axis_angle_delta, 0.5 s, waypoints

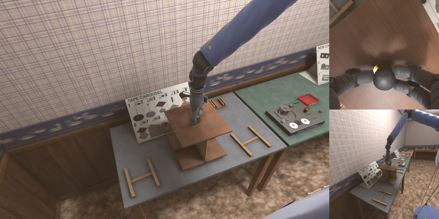R 720 135 272, 0 1 -100, 87 -49 0, 31, tips 0 -29 158, 15 24 159, -15 26 160. Base. Camera 30 354 1017, 73 -6 -68, -16 -98 -8

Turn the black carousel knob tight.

position: 0.0 -0.1 0.0; rotation: 0.00 0.02 -1.00 50.9; gripper: 1.5; thumb: 0.0 0.9 -0.3; index: 0.0 -0.7 -0.2; middle: 0.0 -0.9 -0.3
base: 0.0 0.0 0.0
